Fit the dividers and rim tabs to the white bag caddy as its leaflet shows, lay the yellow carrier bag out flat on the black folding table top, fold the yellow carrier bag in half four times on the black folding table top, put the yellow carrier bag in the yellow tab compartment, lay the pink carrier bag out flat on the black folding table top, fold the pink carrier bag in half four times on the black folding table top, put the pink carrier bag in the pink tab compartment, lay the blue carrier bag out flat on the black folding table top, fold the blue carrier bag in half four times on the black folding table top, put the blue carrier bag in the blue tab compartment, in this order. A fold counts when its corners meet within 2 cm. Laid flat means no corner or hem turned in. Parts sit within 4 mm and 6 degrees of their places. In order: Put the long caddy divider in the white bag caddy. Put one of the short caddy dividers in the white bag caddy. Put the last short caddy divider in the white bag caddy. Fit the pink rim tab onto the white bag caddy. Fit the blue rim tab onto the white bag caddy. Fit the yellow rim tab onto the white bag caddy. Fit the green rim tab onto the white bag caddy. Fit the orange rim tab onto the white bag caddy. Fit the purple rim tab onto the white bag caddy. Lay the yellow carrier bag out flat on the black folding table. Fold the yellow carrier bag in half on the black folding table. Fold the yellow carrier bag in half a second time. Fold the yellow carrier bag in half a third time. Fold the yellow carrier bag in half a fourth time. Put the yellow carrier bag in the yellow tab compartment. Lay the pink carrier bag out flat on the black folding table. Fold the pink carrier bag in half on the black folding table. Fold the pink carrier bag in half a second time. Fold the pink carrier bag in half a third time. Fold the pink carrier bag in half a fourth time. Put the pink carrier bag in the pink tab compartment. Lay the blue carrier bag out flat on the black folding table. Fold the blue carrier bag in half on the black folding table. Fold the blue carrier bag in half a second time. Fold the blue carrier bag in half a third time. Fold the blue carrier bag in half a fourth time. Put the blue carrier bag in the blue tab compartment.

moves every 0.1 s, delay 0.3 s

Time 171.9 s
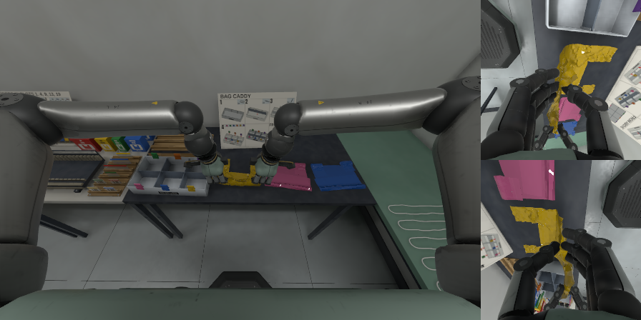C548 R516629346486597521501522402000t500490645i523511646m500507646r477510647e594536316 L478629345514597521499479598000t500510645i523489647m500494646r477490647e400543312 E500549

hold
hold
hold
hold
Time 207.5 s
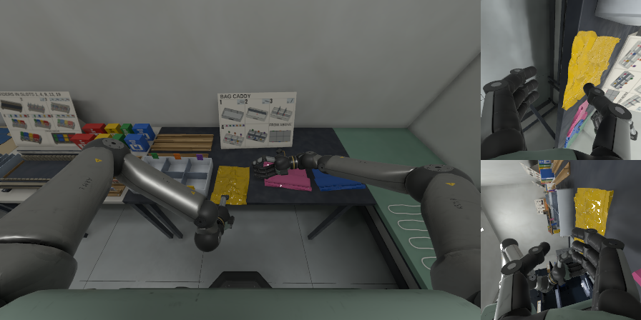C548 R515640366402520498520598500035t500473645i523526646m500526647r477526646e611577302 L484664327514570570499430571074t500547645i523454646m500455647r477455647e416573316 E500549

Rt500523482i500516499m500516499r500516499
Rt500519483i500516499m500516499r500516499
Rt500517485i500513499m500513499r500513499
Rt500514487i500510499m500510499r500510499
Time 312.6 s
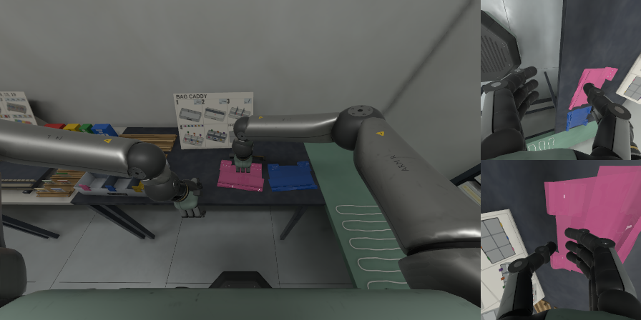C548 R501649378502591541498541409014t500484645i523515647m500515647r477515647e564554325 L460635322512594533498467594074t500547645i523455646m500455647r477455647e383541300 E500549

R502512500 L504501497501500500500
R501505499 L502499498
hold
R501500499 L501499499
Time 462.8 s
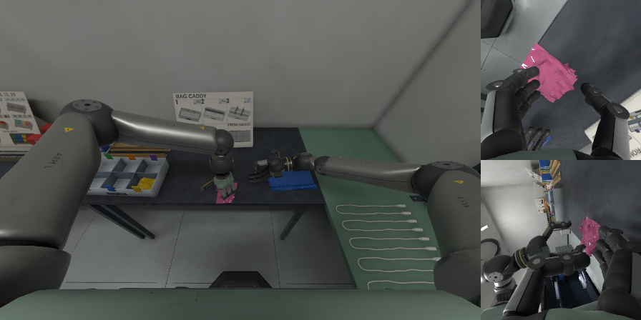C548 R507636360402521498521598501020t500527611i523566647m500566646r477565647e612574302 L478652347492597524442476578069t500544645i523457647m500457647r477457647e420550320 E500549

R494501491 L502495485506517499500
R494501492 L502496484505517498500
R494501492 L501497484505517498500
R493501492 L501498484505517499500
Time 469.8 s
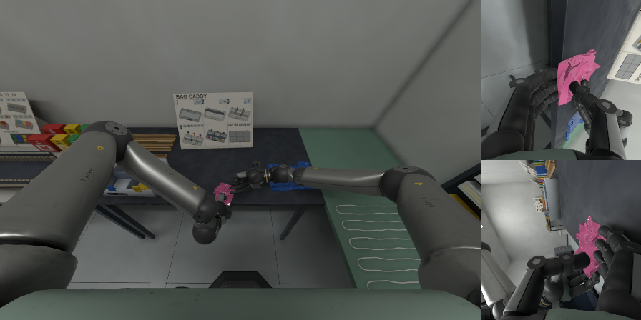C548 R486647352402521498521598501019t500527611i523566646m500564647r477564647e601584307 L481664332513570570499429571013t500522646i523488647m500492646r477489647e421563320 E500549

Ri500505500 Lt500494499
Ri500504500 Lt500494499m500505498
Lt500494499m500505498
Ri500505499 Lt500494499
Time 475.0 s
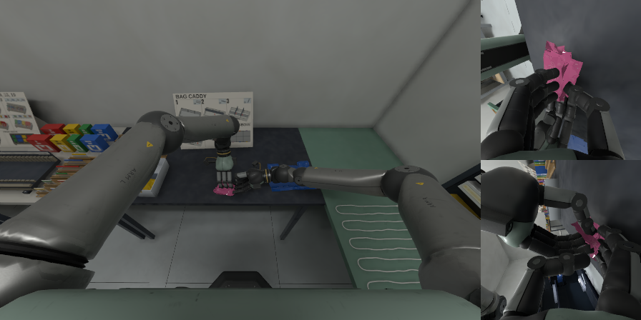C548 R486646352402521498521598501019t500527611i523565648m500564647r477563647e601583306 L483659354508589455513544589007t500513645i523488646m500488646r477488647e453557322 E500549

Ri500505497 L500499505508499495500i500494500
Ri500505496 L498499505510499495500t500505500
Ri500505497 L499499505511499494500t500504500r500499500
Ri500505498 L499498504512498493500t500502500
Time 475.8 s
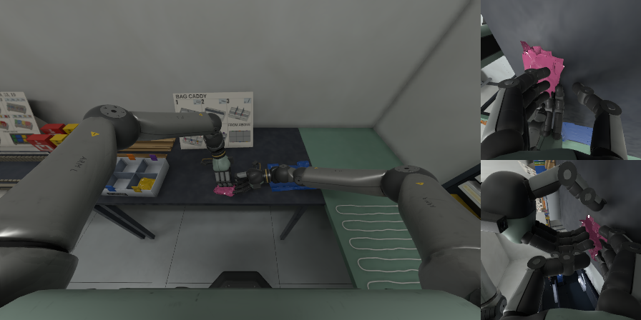C548 R486646352402521498521598501019t500527611i523566645m500564647r477564647e602583306 L483659360522595477514520597036t500528645i523475646m500475646r477474647e428554322 E500549

Ri500497502 L499500499509500495500
Ri500502499 L499499499509500495500
Ri500504498 L499499498509500495500
L499499498506500497500
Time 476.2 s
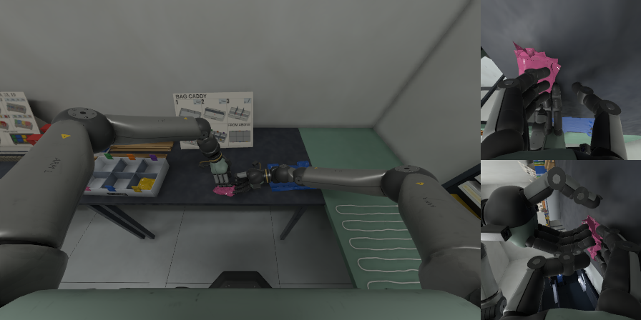C548 R486647352402521498521598501019t500527611i523562649m500564647r477563647e602583306 L483659361530595495514501599035t500527645i523475646m500474647r477474647e414554319 E500549

L499500499
hold
hold
hold
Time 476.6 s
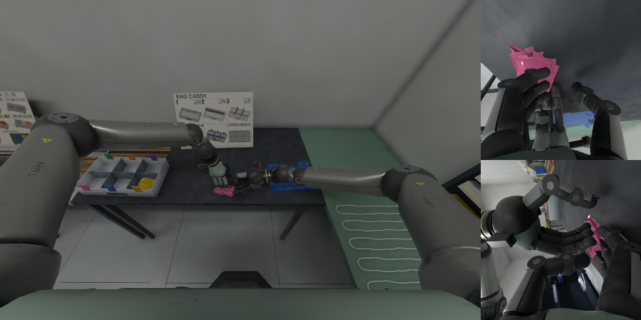C548 R486647352402521498521598501019t500527611i523565647m500564647r477563647e602583306 L483659361535594504514491599035t500527645i523475646m500474647r477474647e406555316 E500549

R500498499i500502499 Li500499501
R501496499i500503498
R502496499i500502499
R504496500i500501500
R506497500i500499501
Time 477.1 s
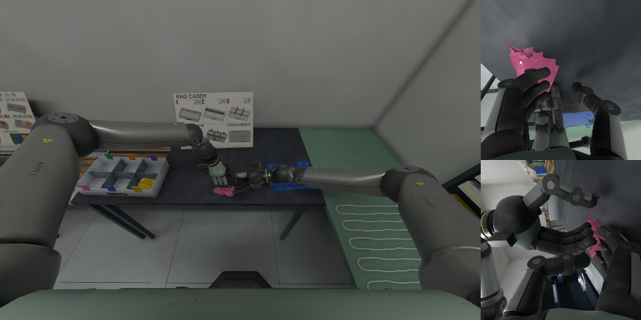C548 R486647352402521498521598501019t500527611i523565647m500564647r477563647e602583306 L483659361535594504514490599035t500527645i523475646m500474647r477474647e406555315 E500549

R508498499
R511499499
R513498499 L500500499501500500500
R514498499 L500501499502500503500
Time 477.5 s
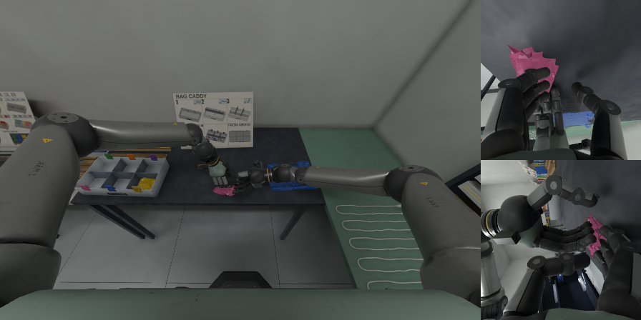C548 R488645352402521498521598500020t500527611i523567646m500565646r477565647e603582306 L483659361535594504514490599035t500527645i523475647m500474647r477474647e406555315 E500549

R515498499 L501501498503499506500
R516496500 L502501498504499508500
R516492499 L502501498505499509500
R517488499 L501502498505499510500
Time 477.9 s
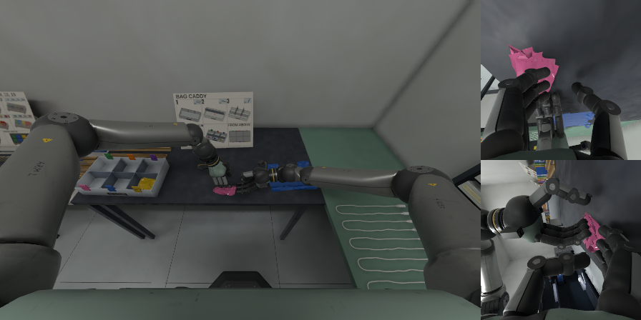C548 R494645352402521498521598500020t500527611i523566647m500565646r477565647e607581304 L483659361533594505514489598035t500527645i523475647m500474647r477474647e407554316 E500549

R519485499 L501502498504499510500
R520483499 L501502498504498509500e522495507
R520482500 L501502498504498508500
R512488499 L501502498503499508500
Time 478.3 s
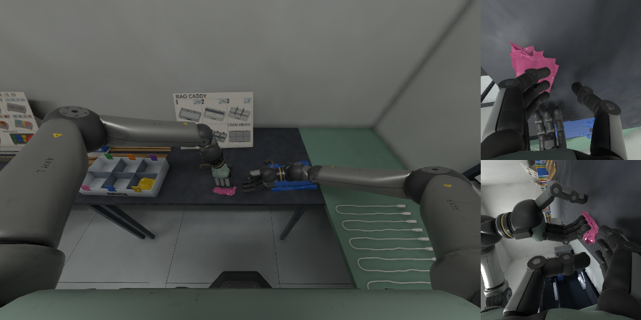C548 R501642352402521498521598501020t500527611i523566647m500565646r477565647e611578301 L484659361520597512514485598035t500527645i523475647m500474647r477474647e413552318 E500549

L500502498503499507500i500498500
L499502499502499505500
L499501499
hold
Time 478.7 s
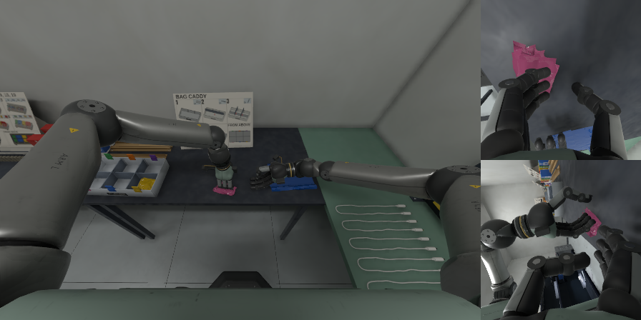C548 R509636352402521498521598501020t500527611i523566647m500565646r477565647e617573298 L484660361507598517514482597035t500527645i523475647m500475646r477474647e421550321 E500549

Li500498501
L499499499
L499491499i500498501
L499484499m500499501
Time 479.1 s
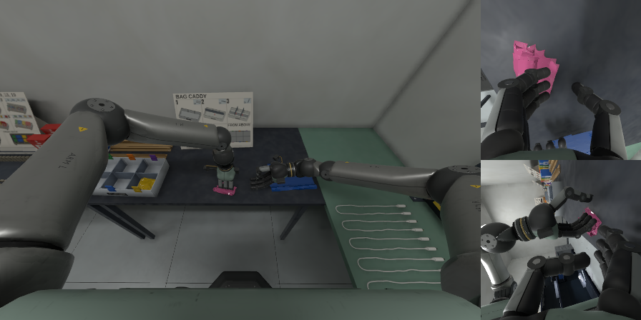C548 R509636352402521498521598501020t500527611i523566647m500565646r477565647e617573298 L484660360502598518514482597034t500527645i523475646m500475646r477475646e424550321 E500549

L499484499501496500500i500500499
L499489498500492500500
L499494499500487500500
L497496499500484500500i500501500m500501499
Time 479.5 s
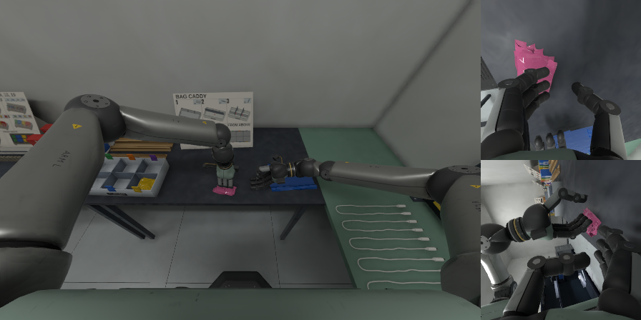C548 R509636352402521498521598501020t500527611i523566647m500565646r477565647e617573298 L484656360502598518513481597035t500527645i523473647m500474647r477475646e424548321 E500549

L496497497500482500500
L495498496500482500500
L493499496500482500500
L492498496500482500500
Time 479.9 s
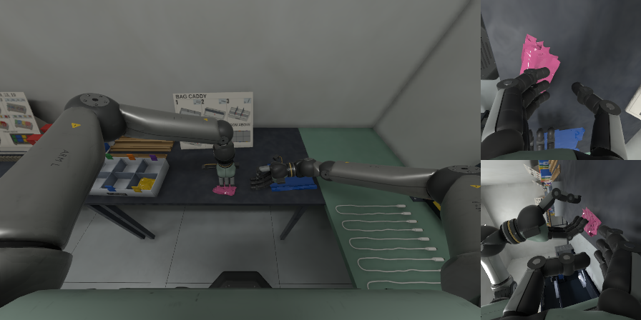C548 R509636352402521498521598501020t500527611i523566647m500565646r477565647e617573298 L483653360498598519493481598035t500527645i523474646m500474647r477475646e424547321 E500549

L492498495501482500500
L491499495501483500500
L494499497500489500500
hold
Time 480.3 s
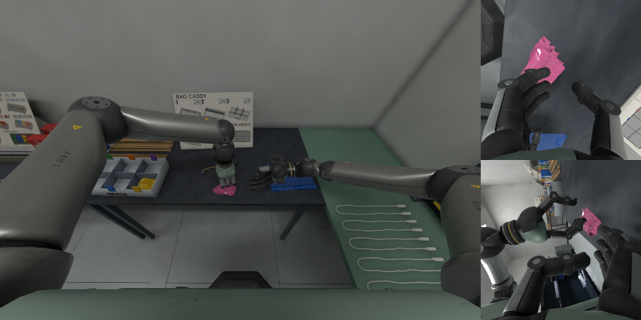C548 R509636352402521498521598501020t500527611i523566647m500565646r477565647e617573298 L480653358493598517466481592035t500527645i523475646m500475646r477475646e424549321 E500549

hold
L499505497500499500500e503502501
L499509495500498500500e505504502
L499510496500498500500
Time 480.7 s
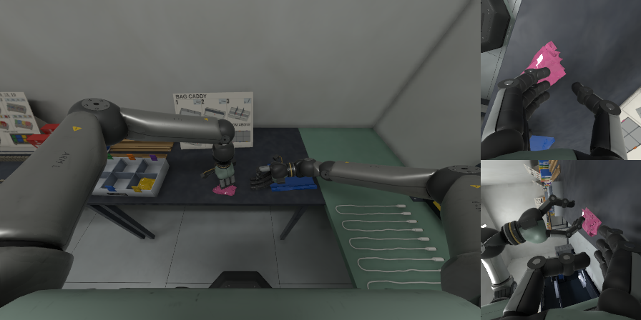C548 R509636352402521498521598501020t500527611i523566647m500565646r477565647e617573298 L479653358491598517454481587035t500527645i523475646m500475646r477475646e424550321 E500549

L500509498
L500508499500499500500
L499508499
L499507499
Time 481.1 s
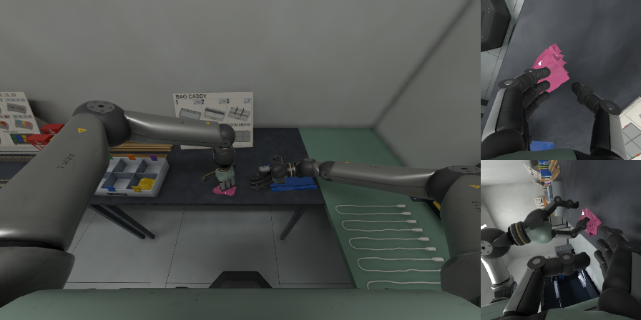C548 R509636352402521498521598501020t500527611i523566647m500565646r477565647e617573298 L478657357490598516451481585035t500527645i523475646m500475646r477475646e424551321 E500549

L499506499
hold
Li500498501m500499501
hold
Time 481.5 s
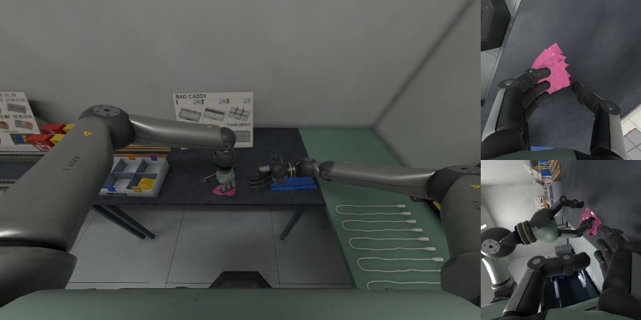C548 R509636352402521498521598501020t500527611i523566647m500565646r477565647e617573298 L479660357490598516451481585034t500527645i523475646m500475646r477475646e425554321 E500549

Lm500498501
Lm500498501
Li500497502r500499501
L498501499m500497501
hold
L499501499i500497501r500499500
L499500499501502500500r500499500
L500500498501505500500i500496501m500498501
L500499497500509500500m500498501
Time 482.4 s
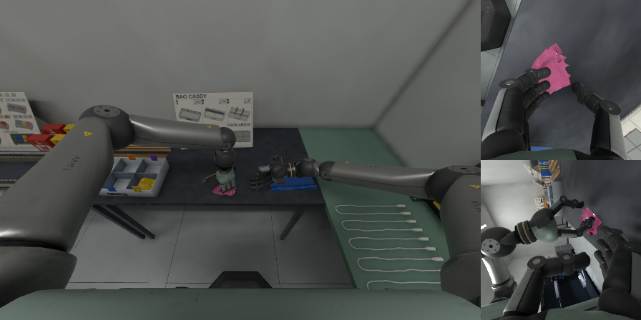C548 R509636352402521498521598501020t500527611i523566647m500565646r477565647e617573298 L479660357490598516451481585034t500527645i523475647m500475646r477475647e425554322 E500549

L501500497500513500500
L502501496501516499500
L503500495500517499500
L503500496500518500500i500498500
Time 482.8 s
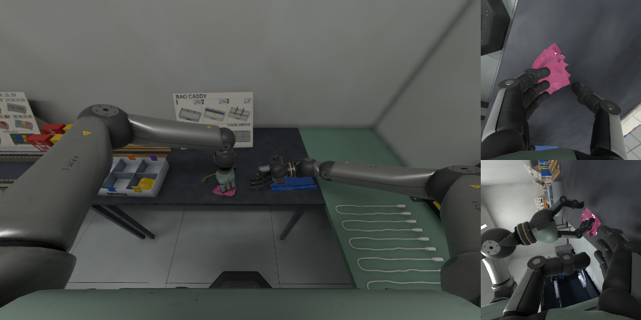C548 R509636352402521498521598501020t500527611i523566647m500565646r477565647e617573298 L479660356491598516457481589036t500527645i523474647m500474647r477474647e425553321 E500549

L502501496500518500500m500499500
L502501496500517500500i500499500
L502500495500517500500
L503500495500517499500m500499500r500501500
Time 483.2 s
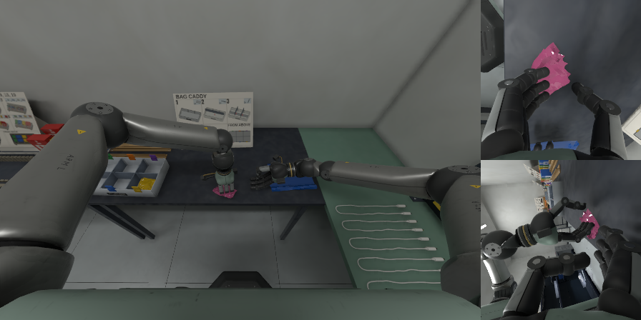C548 R509636352402521498521598501020t500527611i523566647m500565646r477565647e617573298 L481660355496598518481481596036t500527645i523473647m500474647r477474647e423552321 E500549

L502500495501517499500
L502500495501517500500i500500501
L503501495500517500500
L503500495500518499500i500500501
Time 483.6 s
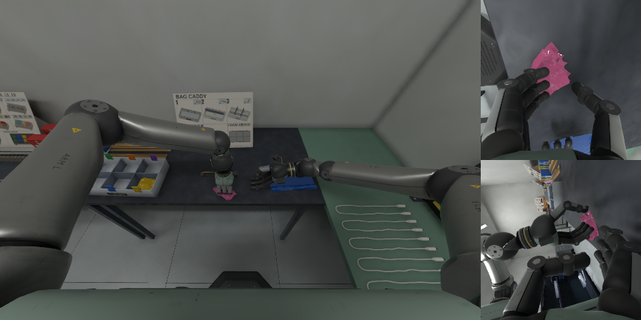C548 R509636352402521498521598501020t500527611i523566647m500565646r477565647e617573298 L482660354501598518506482598035t500527645i523473647m500474647r477474647e421550321 E500549

L502500495500518499500i500499500r500499500
L501500494500517500500i500499500
L502500494500517499500
L502501494500517499500
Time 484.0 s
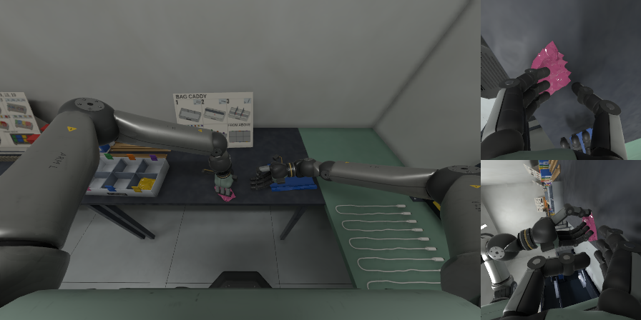C548 R509636352402521498521598501020t500527611i523566647m500565646r477565647e617573298 L484660352506598518532481593035t500527645i523474647m500474647r477475647e419549320 E500549

L502500494500517500500
L501500494500516500500i500499500
L501500495500512499500m500499500
L500500497500508499500
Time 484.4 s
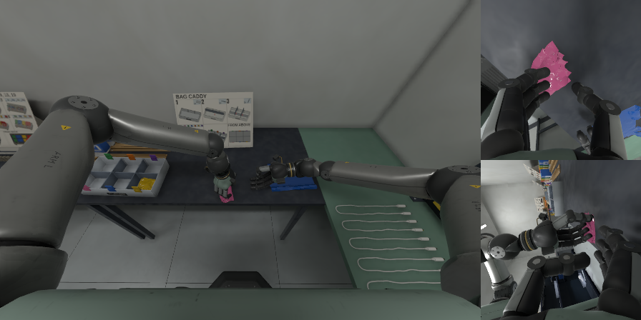C548 R509636352402521498521598501020t500527611i523566647m500565646r477565647e617573298 L485660350510598516554481582035t500527645i523475647m500474647r477475647e418548320 E500549

L500500498500504500500
hold
hold
R504498500496506497500t500492509i500482501m500483501r500483501 L499490499t500501500i500498500m500498500r500499500
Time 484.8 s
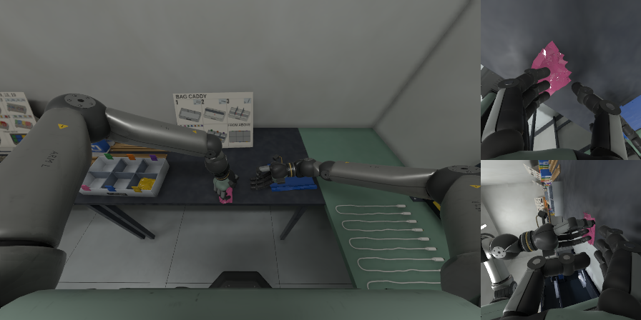C548 R509636352402521498521598501020t500527611i523566647m500565646r477565647e617573298 L486660348513598513569481570035t500527645i523475646m500474647r477475647e417547319 E500549

R508496501493513494500t500458530i500475500m500476500r500476500 L499480499500499499500t500505500i500494500m500494500r500495500
R510495501492515493500t500429533i500482499m500483500r500482499 L498481497502493497500t500508500i500491500m500492500r500492500
R509495501492515493500i500493499r500493499 L497487495503487495500t500511500i500490500m500490500r500489500
R508496502492515492500e511486491 L496492493503484494500t500512500i500489500m500489500r500488500
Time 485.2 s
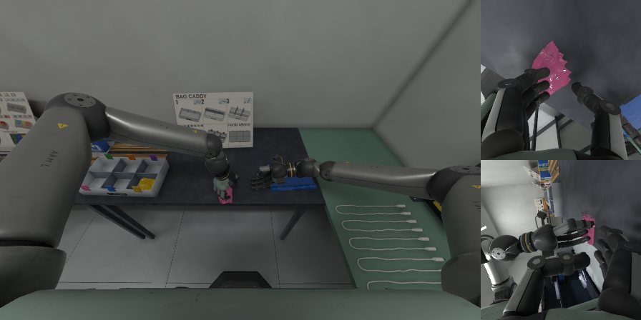C548 R509636352403523501523597497018t500527612i523563647m500563647r477563647e618572297 L486658347513598513570482569036t500527645i523474646m500474647r477474647e417546319 E500549

R508496502492515492500t500475502e509488492 L495493491503483494500t500513500i500489500m500489500r500488500
R509496502492515492500e509490491 L494494488503483494500t500511500i500491500m500491500r500490500
R509496501492515493500e507491493 L493494486503483494500i500494500m500494500
R509495502492515493500 L493494484504484493500
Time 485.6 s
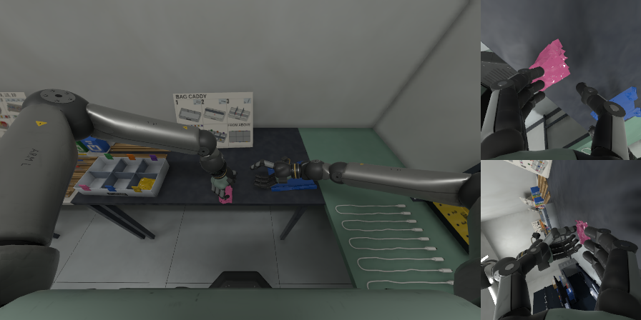C548 R513634354407533517530594482057t500470645i523545647m500546647r477545647e625567291 L485653347516597518559476577051t500535645i523465646m500466647r477466647e410544317 E500549

R509496502492515492500 L493495484504484494500
R508496502492514492500 L494497484503484494500
R508496502492514493500 L496498484503484494500e495505498
R508496502492515493500 L497499485504484494500e499505501
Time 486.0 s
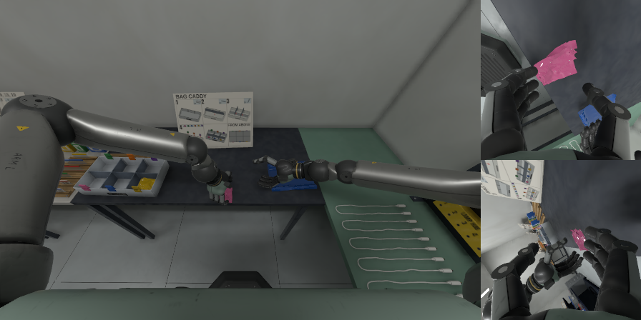C548 R518633355417546533534587463074t500454645i523545647m500546647r477545647e629563287 L483650342519594527534468588072t500546645i523456647m500456647r477455647e403545314 E500549

R508496502492515492500 L498500486505486495500
R508496502491515492500 L498505486509491498500
R508496503492515493500 L499511487513496501500
R508496504492515493500 L500517487515499502500
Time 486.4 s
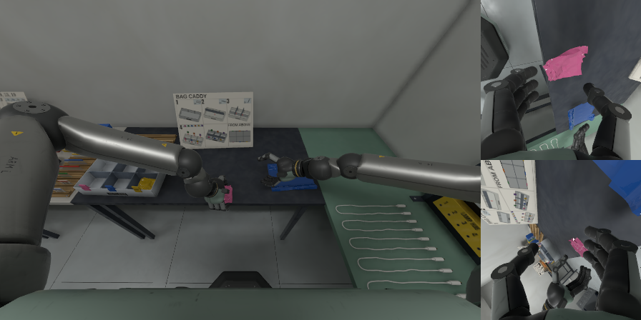C548 R523632357434561544532576443075t500453645i523545647m500546647r477545647e630559287 L481649335519590538505460591074t500547645i523455647m500455647r477455647e400548313 E500549

R508496503491515492500 L500522487516499502500
R507495503491515492500 L501527487516499501500
R507496502492514492500 L500526489515499501500
R508496503492515492500 L499516492509500501500
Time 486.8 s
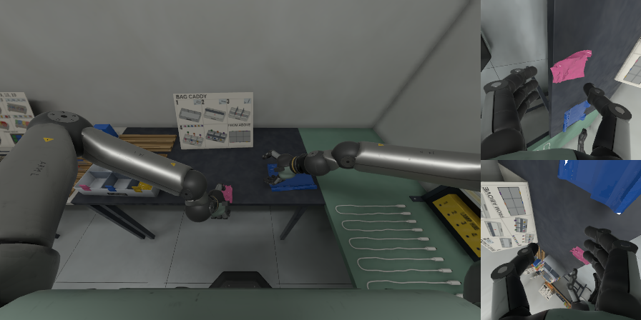C548 R527631359452573549525565428075t500453645i523545647m500546647r477545647e627555292 L480653330516582555498445583074t500547645i523455647m500455647r477455647e407555316 E500549

R508496503492515492500
R508496504492515492500e473484523 L500499499501500500500
R507496503492514493500e472484522
R504497501495509495500
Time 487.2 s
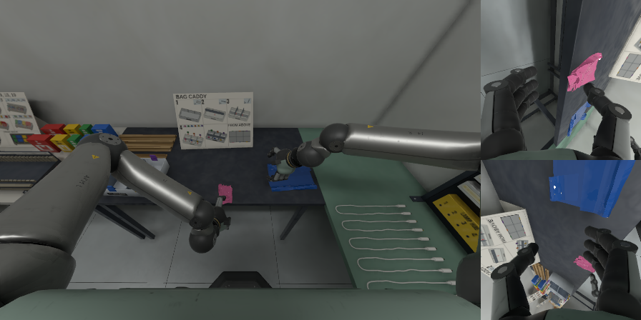C548 R531630360469582548516554417075t500453645i523545647m500546647r477545647e619549301 L481663326514571569498430572074t500547645i523455647m500455647r477455647e416569317 E500549

R501498499498503498500
hold
R500499499
hold
